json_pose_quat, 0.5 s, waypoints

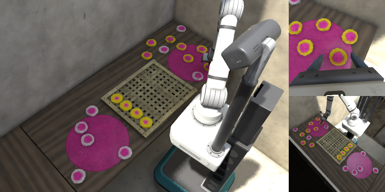R 268 -431 62, 23 -47 -85, -90 -45 1, 90. Base. Camera -155 822 1360, 36 -47 -80, -79 -62 1
{"arm": {"position": [0.268, -0.431, 0.062], "rotation": [0.146, 0.819, -0.506, 0.229], "gripper": 0.090}, "base": [0.000, 0.000, 0.000]}

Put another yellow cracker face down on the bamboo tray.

{"arm": {"position": [0.266, -0.435, 0.027], "rotation": [0.210, 0.782, -0.480, 0.339], "gripper": 0.087}}
